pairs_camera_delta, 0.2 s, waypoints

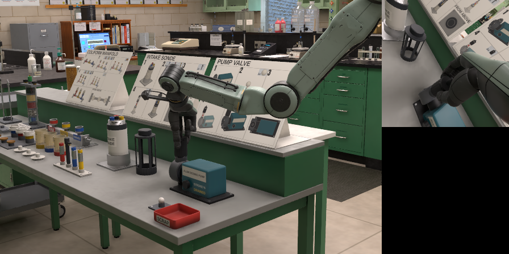R -35 49 1771, 3 98 21, 27 -21 94, 35, tips 20 29 148, 31 83 150, 7 83 150, -13 49 71. Base. Camera 578, -2 -98 -21

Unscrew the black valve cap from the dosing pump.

position x=+0 y=-1 z=+1 rotation rx=-0.5 ry=-19.1 rz=-4.1 grip=-15 thumb thumb_x=+2 thumb_y=+32 thumb_z=-10 index index_x=-2 index_y=-16 index_z=-4 middle middle_x=+0 middle_y=-16 middle_z=-6 ring ring_x=+0 ring_y=+1 ring_z=-3 | base forward=+0 left=+0 turn_left=+0.0
